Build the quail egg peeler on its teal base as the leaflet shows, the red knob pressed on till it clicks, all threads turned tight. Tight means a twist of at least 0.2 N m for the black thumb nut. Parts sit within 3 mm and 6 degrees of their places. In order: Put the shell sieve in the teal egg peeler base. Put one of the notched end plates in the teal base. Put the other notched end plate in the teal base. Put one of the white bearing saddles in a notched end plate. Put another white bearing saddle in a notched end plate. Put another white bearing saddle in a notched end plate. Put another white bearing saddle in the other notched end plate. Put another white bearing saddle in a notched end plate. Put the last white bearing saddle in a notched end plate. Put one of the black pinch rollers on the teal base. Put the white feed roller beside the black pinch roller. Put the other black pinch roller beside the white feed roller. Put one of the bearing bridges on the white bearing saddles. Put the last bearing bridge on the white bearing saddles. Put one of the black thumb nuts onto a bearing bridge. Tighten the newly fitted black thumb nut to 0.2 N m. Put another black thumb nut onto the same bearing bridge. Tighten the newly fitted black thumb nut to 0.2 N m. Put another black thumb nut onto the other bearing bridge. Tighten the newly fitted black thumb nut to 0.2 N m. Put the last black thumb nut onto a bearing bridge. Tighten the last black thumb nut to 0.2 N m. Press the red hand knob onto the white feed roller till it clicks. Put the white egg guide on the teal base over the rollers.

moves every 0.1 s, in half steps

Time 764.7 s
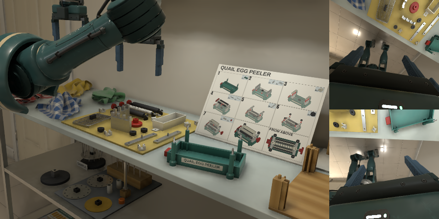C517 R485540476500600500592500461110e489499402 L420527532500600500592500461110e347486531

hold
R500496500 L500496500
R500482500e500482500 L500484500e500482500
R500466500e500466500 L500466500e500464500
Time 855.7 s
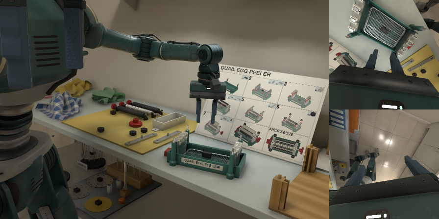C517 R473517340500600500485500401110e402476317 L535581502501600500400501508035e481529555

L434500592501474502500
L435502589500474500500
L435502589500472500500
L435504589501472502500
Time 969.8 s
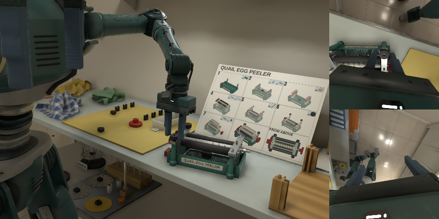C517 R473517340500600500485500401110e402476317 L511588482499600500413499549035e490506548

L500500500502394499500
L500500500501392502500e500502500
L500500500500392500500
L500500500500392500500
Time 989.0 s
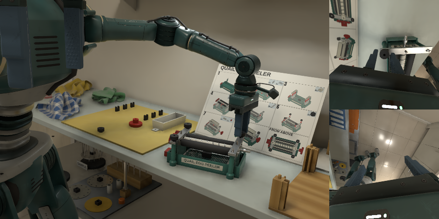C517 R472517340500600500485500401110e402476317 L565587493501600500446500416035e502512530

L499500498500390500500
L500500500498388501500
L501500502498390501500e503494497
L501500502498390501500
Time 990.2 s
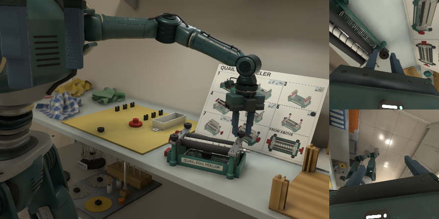C517 R473517340500600500485500401110e402476317 L565587493500600500595500533035e503510528

L500500500499398498500
L500498500500436500500
L498496501498476501500
hold
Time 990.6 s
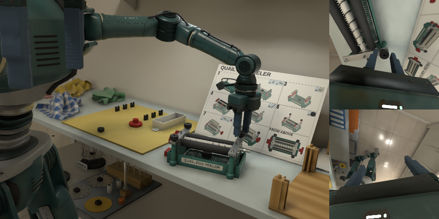C517 R473517340500600500485500401110e402476317 L565587493500600500575500566035e503508528

L501498502500500500500
hold
hold
L500502500500546500465
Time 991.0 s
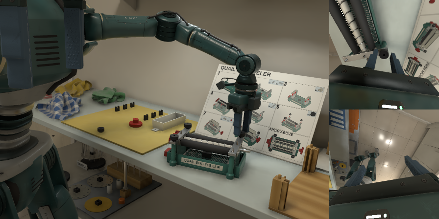C517 R473517340500600500485500401110e402476317 L565587493500600500577500563035e503508528

L500500500502592499500
L500500500502610499500e499504503
L499500498500610500500
L499500498501610502500
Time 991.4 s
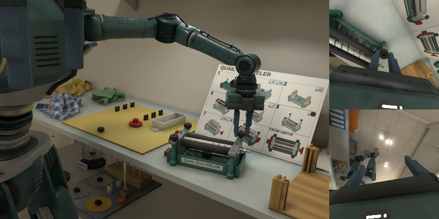C517 R473517340500600500485500401110e402476317 L565587493501600500599499488024e502509529

L499500498503612501500e499502498
L497500499502610499500
L497500499501610502500
L497500499501610502500e500506500
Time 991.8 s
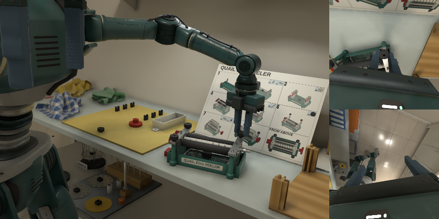C517 R473517340500600500485500401110e402476317 L565587493501600500559499419024e502511529

L497500499503610501500
L497500499503610501500
L496500501503610501500e501500502
L496500501503612501500
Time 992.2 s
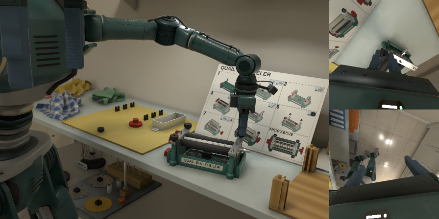C517 R473517340500600500485500401110e402476317 L565587493501600499480500402024e502512529

L496500501503612501500
L496500501503610501500
L496500501503610501500e503502497
L497500503503610501500
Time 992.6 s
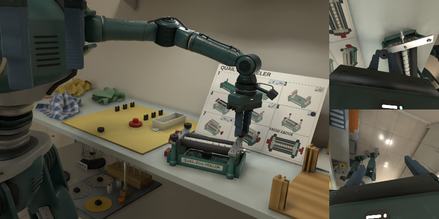C517 R473517340500600500485500401110e402476317 L565587493501600499420500440024e502513530

L499500503504610499500
L499500503504608499500e500498500
L499500503502608499500
L499498503502610499500
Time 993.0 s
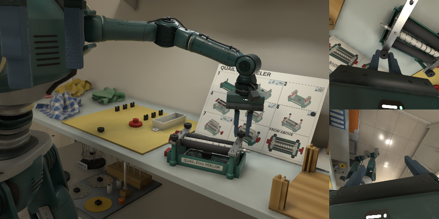C517 R473517340500600500485500401110e402476317 L565587493500600499404501528024e502513530

L499498503502612499500
L499498503502610499500e502496499
L501498502502610499500
L501498502502610499500
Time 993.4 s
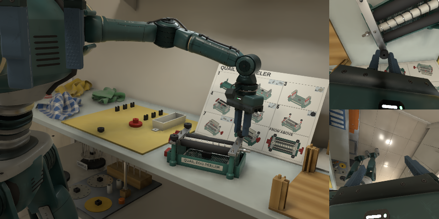C517 R473517340500600500485500401110e402476317 L565587493500600499455501589024e502514530

L501498502502610499500
L501498502502610499500e500500500
L501498502502602499500
L501498502502564499500
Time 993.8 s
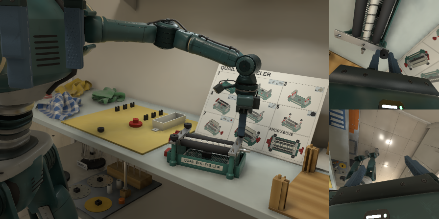C517 R473517340500600500485500401110e402476317 L565587493500600499529501596024e502515530

L500498500502524499500
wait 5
L500496500
hold
hold
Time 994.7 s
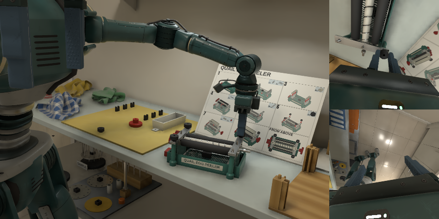C517 R473517340500600500485500401110e402476317 L565587493500600500533500594024e502515530

L500496500501454497511
L500496500499408498500e501494502
L500496500500392500500
L500500500500390500500e501494497
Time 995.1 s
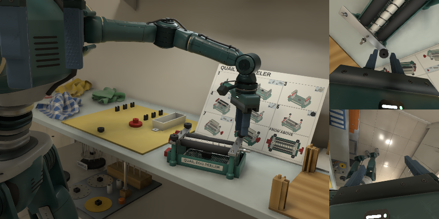C517 R472517340500600500485500401110e402476317 L565586493501600500470500596035e502514530

L500502500500390500500
L500502500498390501500
L498502501498390501500e503494497
L498502501500390500500
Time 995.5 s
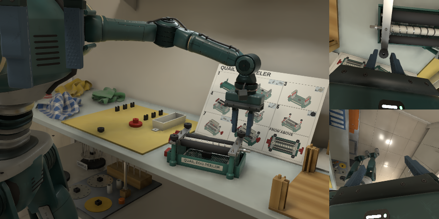C517 R473517340500600500485500401110e402476317 L565586493501600500410501543035e502513530

L500500500500390500500
L500500500498388501500
L500500500498390501500e500494500
L500500500500390500500
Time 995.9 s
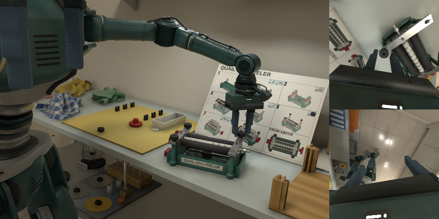C517 R473517340500600500485500401110e402476317 L565587493500600500407500462035e502513530

L500498500500390500500
L500500500498390501500e500496500
L500502500498388501500
L500500500500390500500
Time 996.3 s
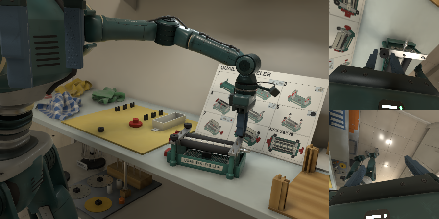C517 R473517340500600500485500401110e402476317 L565587493500600500465500406035e502512529

L500500500500390500500e500494500
L500500500500390500500
L500498500497390499500e502492499
L500500500497390499500
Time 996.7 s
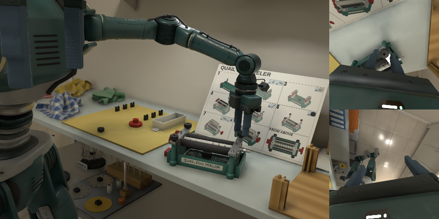C517 R473517340500600500485500401110e402476317 L565586493501600500545500411035e502511529

L501500502500388500500
Re501502502 L500500500500390500500e501494496
L500498500498390501500
L500498500497390499500e500492500
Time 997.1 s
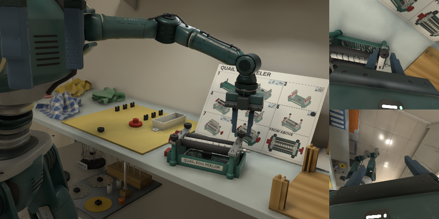C517 R473517340500600500485500401110e402476317 L565586493500600500596500473035e503510529

L500500500500390500500
L500500500500390500500
L500500500498390501500e499492498
L500500500497398499500
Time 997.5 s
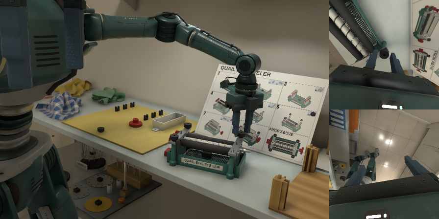C517 R473517340500600500485500401110e402476317 L565586493500600500586500552035e503509528

L500500500500434500500
L500502500
hold
hold
hold
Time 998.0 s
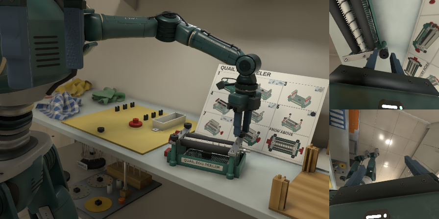C517 R473517340500600500485500401110e402476317 L565587493500600500575500567035e503508528

hold
hold
L500502500
hold
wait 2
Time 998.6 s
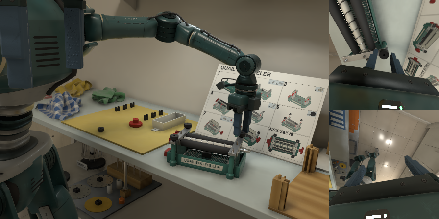C517 R473517340500600500485500401110e402476317 L565587493500600500575500567035e503509528

L500500500500544500465
L500500500502590499500e497500503
L500500500502608499500
L499500498500610500500
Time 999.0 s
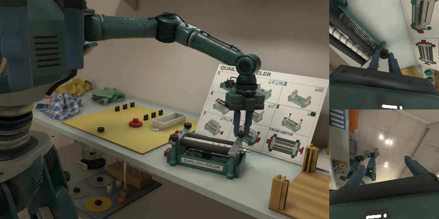C517 R473517340500600500485500401110e402476317 L565587493501600500600499509024e503509528

L499500498500612500500e501506502
L497500499501610502500
L497500499503610501500
L497500499503610501500e498504501
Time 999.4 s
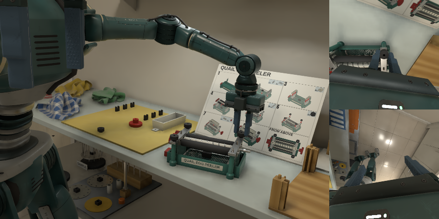C517 R473517340500600500485500401110e402476317 L565587493501600500575499433024e502511529

L497500499501612502500
L497500499501610502500e501502502
L496500501503610501500
L496500501503610501500
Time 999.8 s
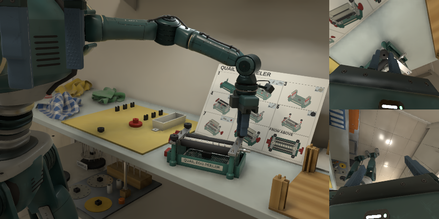C517 R473517340500600500485500401110e402476317 L565587493501600499502499400024e502512529

L496500501503610501500e500500500
L496500501503610501500
L496500501504610501500
L496500501504610501500
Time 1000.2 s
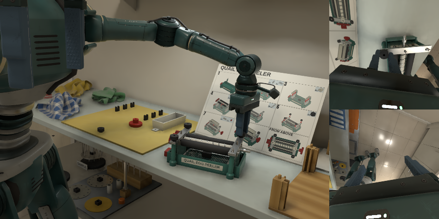C517 R473517340500600500485500401110e402476317 L565587493501600500427500431024e502513529

L497500503503610501500e500502500
L497500503502610499500
L497500503502610499500e501500502
L499500503502610499500
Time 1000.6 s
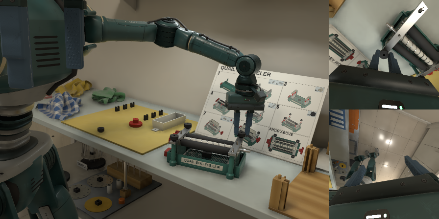C517 R473517340500600500485500401110e402476317 L565587493501600499400501507024e502513530

L499500503502608499500
L499500503502610499500e502502499
L499500503502610499500
L499500503502610499500
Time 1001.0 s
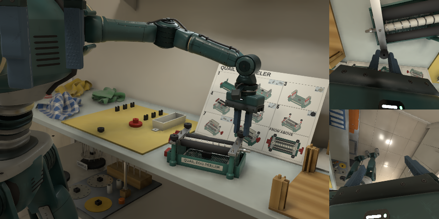C517 R473517340500600500485500401110e402476317 L565587493500600499437501578024e502514530

L499500503502610499500e502500499
L501500502502610499500
L501500502504610499500
L501500502502602499500e498498501
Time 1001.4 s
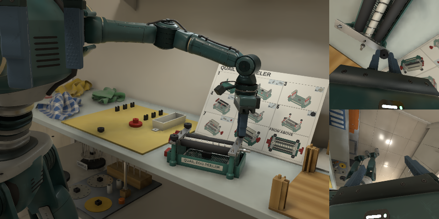C517 R473517340500600500485500401110e402476317 L565587493500600499514500599024e502515530

L501500502502564499500
L500500500502524499500
hold
hold
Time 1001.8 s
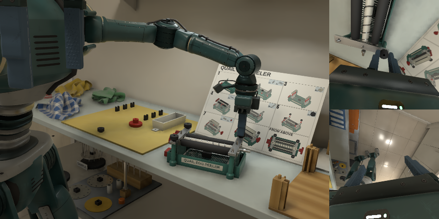C517 R473517340500600500485500401110e402476317 L565587493500600499532500595024e502514530

L500500500500454500511
L500500500500408500500
L500500500500390500500e503496497
L500498500500390500500
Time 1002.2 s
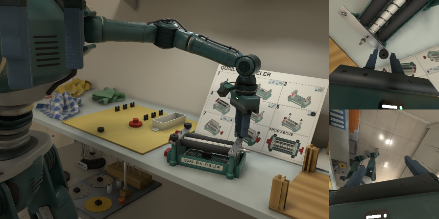C517 R473517340500600500485500401110e402476317 L565587493500600500469501595035e502514530

L500498500500390500500
L500500500500390500500e501496497
L500502500500390500500
L500500500500390500500
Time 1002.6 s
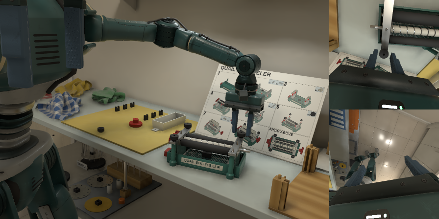C517 R473517340500600500485500401110e402475317 L565587493500600500409500542035e502514530

L500502500500390500500e501494497
L500500500499390498500
L500498500497392499500
L500498500498390501500e498494501
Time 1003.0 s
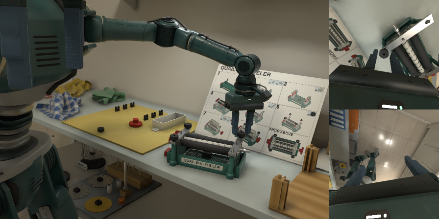C517 R472517340500600500485500401110e402476317 L565587493501600500407501462035e502513530

L500500500498390501500
L502500499500390500500
L501502502500390500500e501496497
L500500500498390501500
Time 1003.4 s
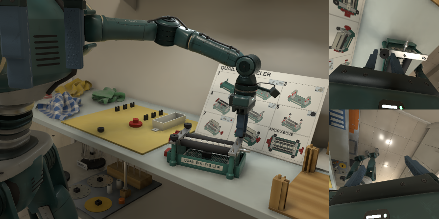C517 R473517340500600500485500401110e402476317 L565587493501600500465501406035e502512529

L500498500498390501500
L498500501498390501500e502494499
L500500500500390500500
L500500500500390500500
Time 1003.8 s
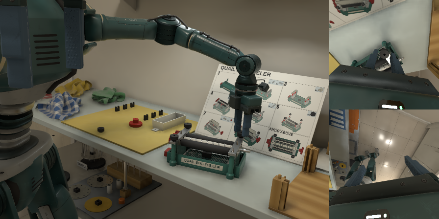C517 R473517340500600500485500401110e402475317 L565587493500600500545500411035e502511529

Re501500502 L500500500499390498500e500494500
L500500500499390498500
L500498500498390501500
L500500500498388501500e501494496
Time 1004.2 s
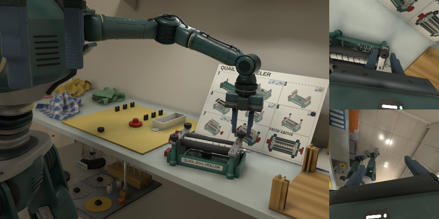C517 R472517340500600500485500401110e402476317 L565587493500600500596500473035e502511529

L500502500500390500500
L499500498499390498500
L500498500497390499500e500490500
L500498500498398501500
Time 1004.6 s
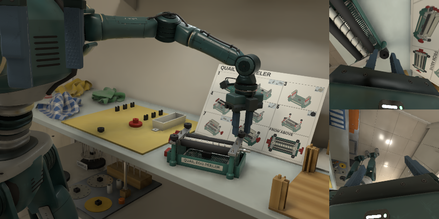C517 R473517340500600500485500401110e402476317 L565587494501600500586500552035e503509528

L500500500500436500500
L500504500
hold
L500500500500500500500
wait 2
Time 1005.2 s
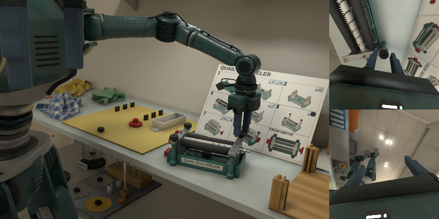C517 R473517340500600500485500401110e402476317 L565587493501600500574500567035e503508528

L500500500500546500465
L500500500500592500500e501506502
L500502500502610499500
L499500498502610499500e500502500
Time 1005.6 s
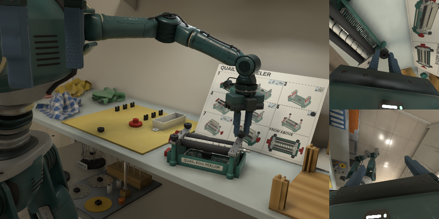C517 R473517340500600500485500401110e402475317 L565587493501600500598499519024e503509529

L499500498501610502500
L497500499501610502500
L497500499500612500500e501504502
L497500499502610499500
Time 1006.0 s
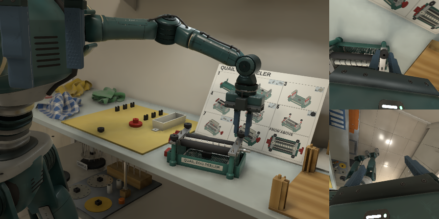C517 R473517340500600500485500401110e402476317 L565587493501600500581499441024e502511529

L497500499503610501500
L497500499503612501500e500504500
L496500501501610502500
L496500501503610501500
